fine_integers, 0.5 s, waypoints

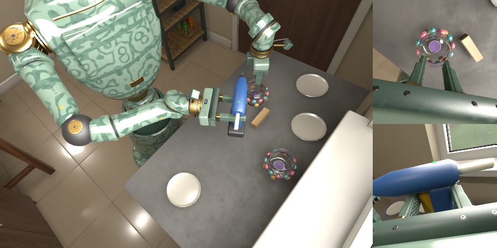R 569 175 1037, 73 69 0, 69 -73 0, 51. L 446 364 930, 0 0 -100, 75 -66 0, 31. Base. Camera 852 -113 1625, -50 19 -84, 57 81 -16
56861,17489,103652,-17778,-7053,-17808,5094,44603,36404,92965,-28658,-12864,-20,3104,0,0,0

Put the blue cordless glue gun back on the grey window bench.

56835,17487,103690,-17776,-7043,-17802,4945,44570,36395,95227,-28665,-12863,63,3104,0,3,1
